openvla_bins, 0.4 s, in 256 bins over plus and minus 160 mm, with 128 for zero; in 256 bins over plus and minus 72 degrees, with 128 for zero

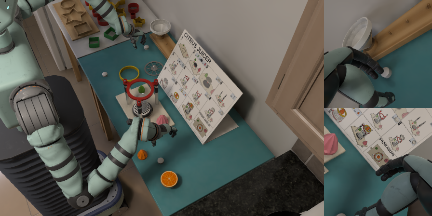R 4 120 1235, 1 59 81, 82 -46 32, 68, tips 13 -1 105, 18 79 105, 3 79 105. L -116 -324 1633, 0 60 80, -65 61 -45, 36, tips 12 -15 104, 18 -63 105, 3 -64 105. Base. Camera 1999, -1 -59 -81

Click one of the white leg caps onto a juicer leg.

128 128 128 128 128 128 216 128 128 128 128 128 128 128 128 128 149 108 158 128 113 107 113 128 128 128 128 128 128 128 128 128 128 128 128
